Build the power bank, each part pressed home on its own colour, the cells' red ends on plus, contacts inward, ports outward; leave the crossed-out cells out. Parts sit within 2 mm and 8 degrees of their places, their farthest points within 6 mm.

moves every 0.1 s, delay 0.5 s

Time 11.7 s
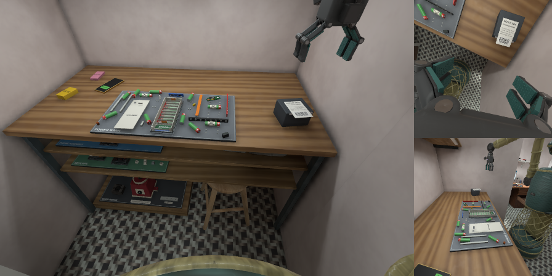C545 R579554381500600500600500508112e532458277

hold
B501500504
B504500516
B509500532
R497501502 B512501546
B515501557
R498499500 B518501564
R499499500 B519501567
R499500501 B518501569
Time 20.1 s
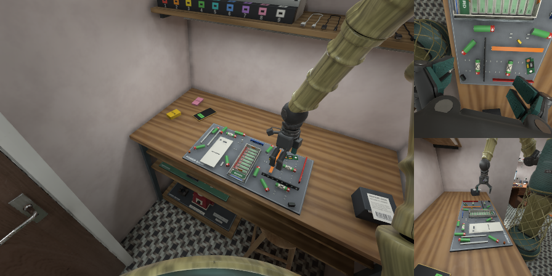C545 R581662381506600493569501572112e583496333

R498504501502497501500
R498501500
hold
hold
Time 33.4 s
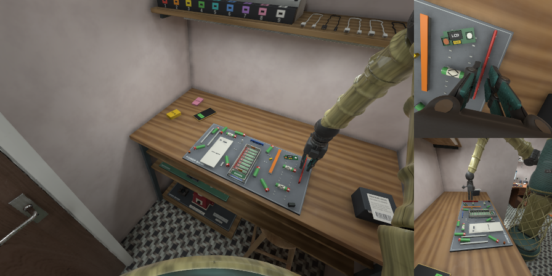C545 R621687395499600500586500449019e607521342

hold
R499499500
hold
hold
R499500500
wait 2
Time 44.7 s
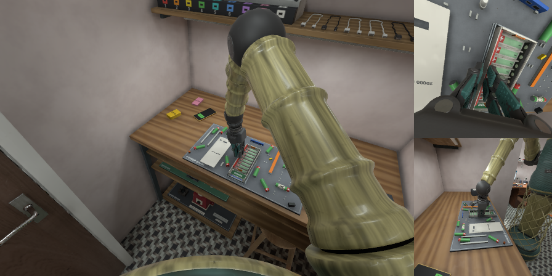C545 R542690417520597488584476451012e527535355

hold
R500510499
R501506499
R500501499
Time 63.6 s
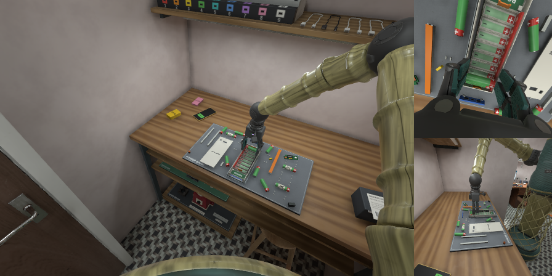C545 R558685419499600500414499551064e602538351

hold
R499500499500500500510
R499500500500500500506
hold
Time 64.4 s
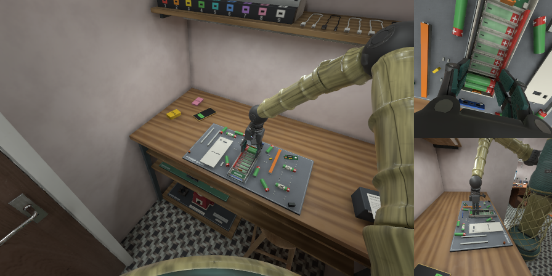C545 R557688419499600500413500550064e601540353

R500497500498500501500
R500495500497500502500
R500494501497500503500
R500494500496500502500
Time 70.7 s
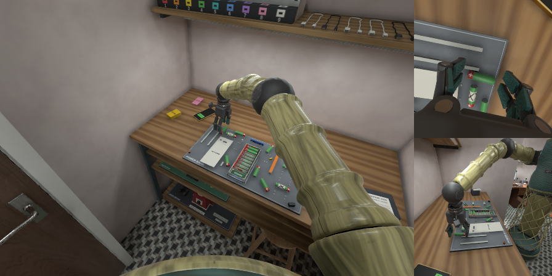C545 R522690470499600500559501581078e548577366

R500500500500500500475
hold
hold
hold
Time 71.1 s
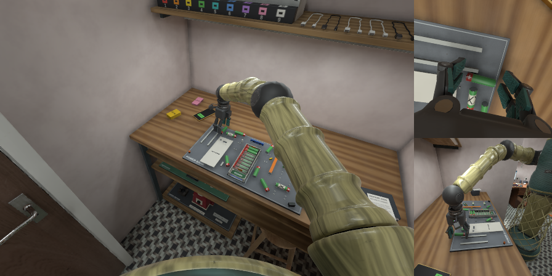C545 R522692470499600500560501580078e548579366

hold
hold
hold
hold
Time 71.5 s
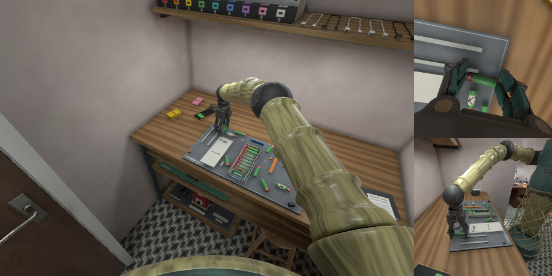C545 R522692470499600500560501580064e548579366

R499494499
R500486499
R501474499500501500500
R503468496500504500500
R510472486500511500500e514457498
R517483476499519500500e519455495
R522491471499525500500
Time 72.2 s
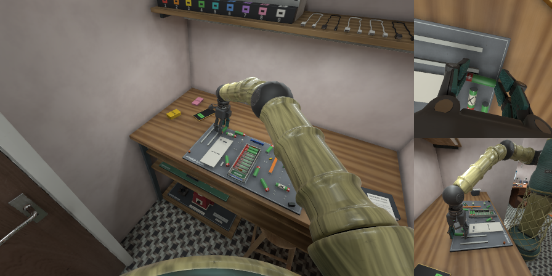C545 R522692470499600500560501580064e548578366

R524497468499528500500
R524499467500528500500
R524500466500528500500
R524499466499528500500
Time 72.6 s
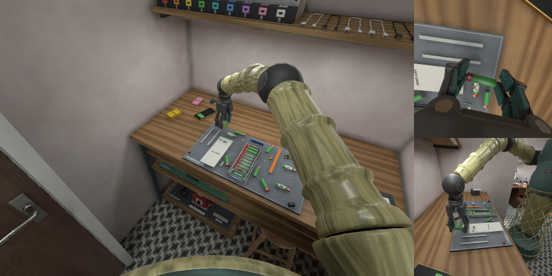C545 R525681467499600500566500575064e552564365

R524499466499528499500
R524499467499528499500
R524499467499528500500
R524499466499528500500
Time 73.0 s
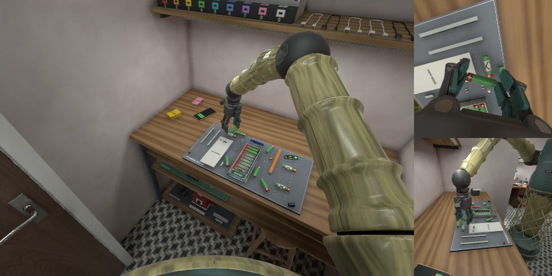C545 R535679453499600501591501542064e558545362

R523500467499527500500
R520504472499524500500
R516508477499520500500
R510513486499512500500
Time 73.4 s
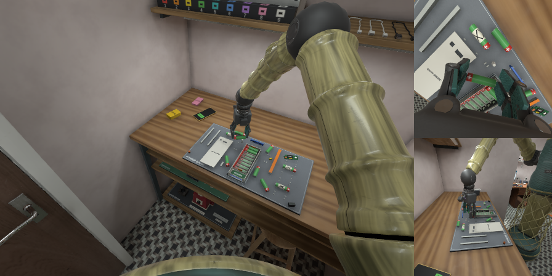C545 R545678439499600501600501500064e559532357

R504514494500505500500
R501511498
R500506500
hold
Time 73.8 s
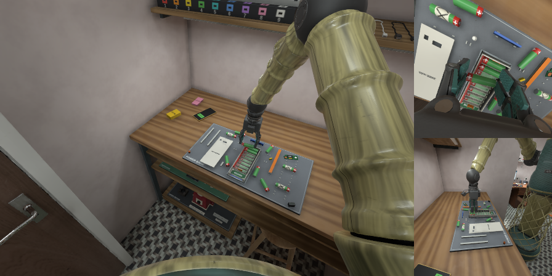C545 R556679425499600500592501460064e559523354

hold
hold
hold
hold
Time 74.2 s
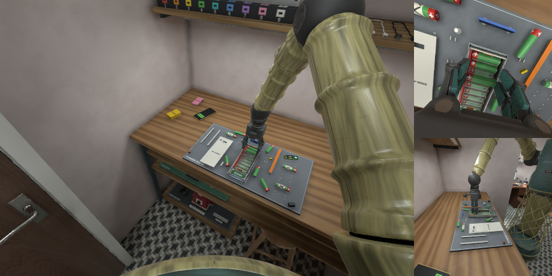C545 R559685421499600500586501449064e559525355

R499504499
R499509499
R499509500
R500505500
R500502499
R500500499500500500510
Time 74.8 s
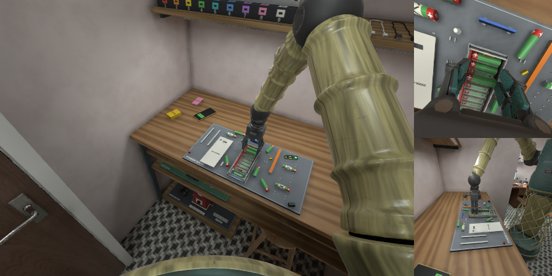C545 R559685421499600500586501449064e559526355

R499500500500500499506
hold
hold
R500499499
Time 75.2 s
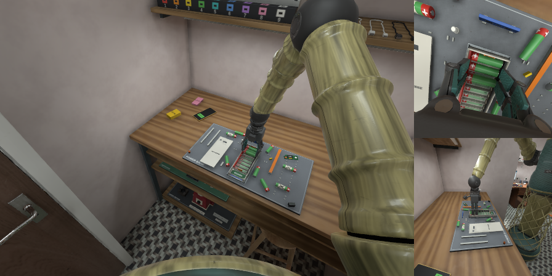C545 R559688421499600500586501450064e559528356

R500497499501500499500
R500494499503500498500
R499493499504500498500
R499494499504500498500
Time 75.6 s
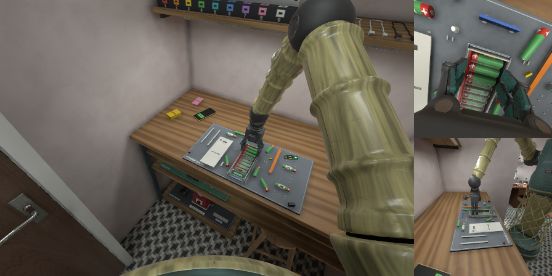C545 R558689421500600500586500450070e558529356

hold
R500499500
hold
R500499500500500500461
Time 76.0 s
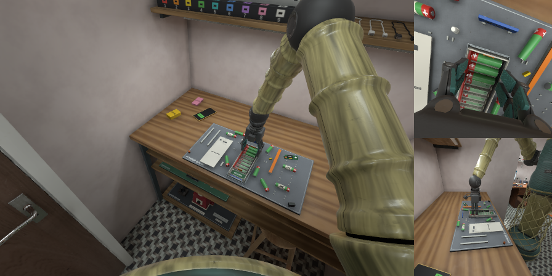C545 R559688421501600502586500449070e556527355

R499499500
hold
hold
hold
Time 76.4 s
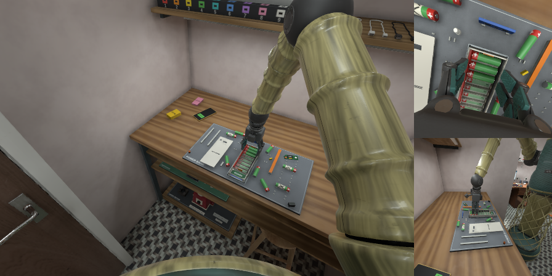C545 R559686420503600505586500449070e554525355

hold
R500501499
R500505500
R500507500
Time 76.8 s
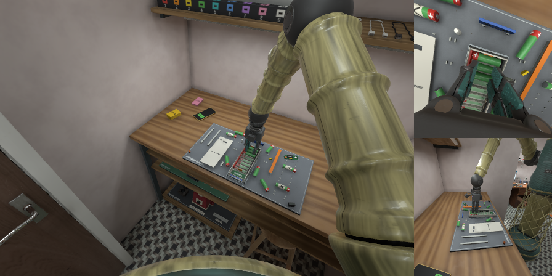C545 R558686421503600505586500449031e554525355

R500507500
R500507500
R499507499
R499510499
R499513499
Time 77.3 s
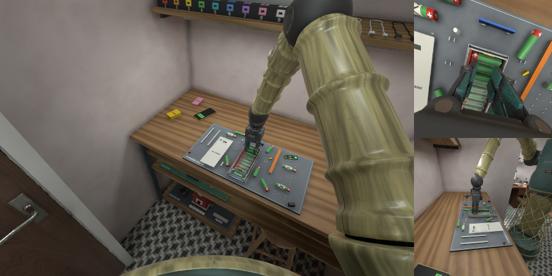C545 R558687421503600505586500449031e554526355

R499514499
hold
hold
hold
